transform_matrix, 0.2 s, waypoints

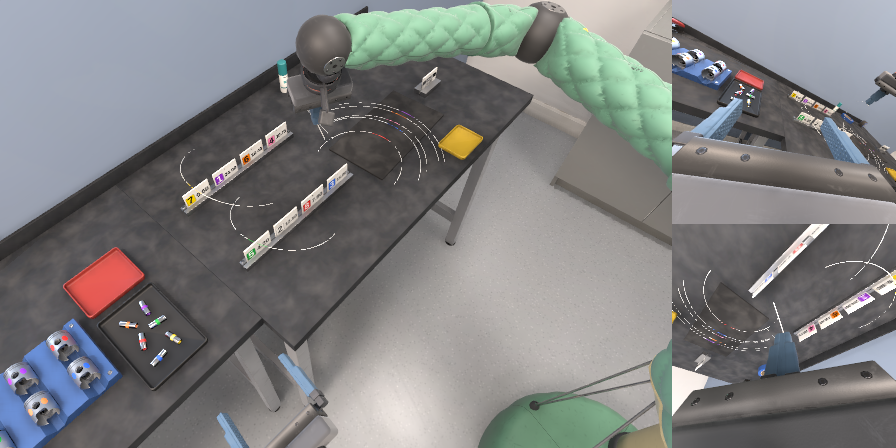R 813 -475 226, 14 -27 -95, 87 49 -1, 0. L 818 48 160, 74 -67 -7, -63 -72 29, 110. Camera 675 192 826, 9 -56 -82, -99 -14 -1
right matrix: -0.465 0.874 0.138 0.813 0.831 0.485 -0.271 -0.475 -0.304 -0.011 -0.953 0.226; gripper: 0.000
left matrix: 0.249 -0.629 0.736 0.818 0.169 -0.720 -0.673 0.048 0.954 0.292 -0.073 0.160; gripper: 0.110

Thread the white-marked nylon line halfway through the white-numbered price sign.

right matrix: -0.445 0.884 0.141 0.843 0.841 0.467 -0.272 -0.451 -0.307 -0.002 -0.952 0.181
left matrix: 0.248 -0.630 0.736 0.817 0.170 -0.720 -0.673 0.048 0.954 0.292 -0.071 0.160
